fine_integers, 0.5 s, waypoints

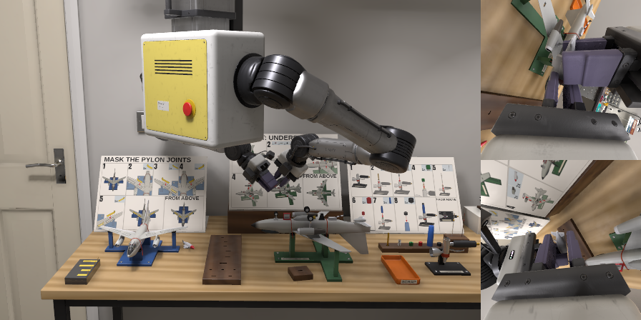R 394 60 239, 5 64 -77, 22 -76 -61, 22. L 356 70 223, 20 -73 -65, -28 -68 68, 12. Base. Camera -791 -967 643, 68 70 -21, 72 -69 0
39420,6027,23920,-24442,-2518,-1628,2232,35588,7018,22315,22941,-2276,3792,1212,0,0,0

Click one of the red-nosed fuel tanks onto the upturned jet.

39439,5928,23917,-24451,-2506,-1637,92,35585,6996,22317,22937,-2276,3792,14,2,-5,-1
